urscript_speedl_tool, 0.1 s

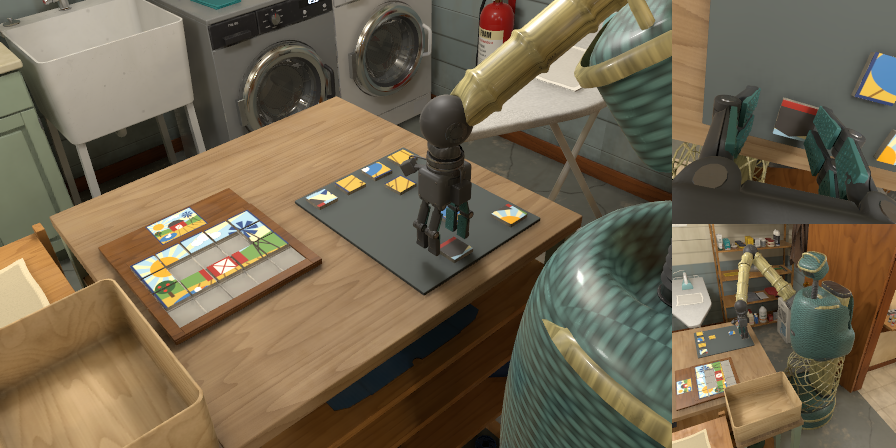R 137 740 947, -1 100 0, 79 1 62, 62. Base. Camera 794, -5 59 80, 100 8 0

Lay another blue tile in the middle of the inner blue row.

speedl(in_tool([-0.033, 0.042, 0.022, 0.00, 0.00, 0.00]), a=5)
rq_move(115)
set_base([0.000, 0.000, 0.00])
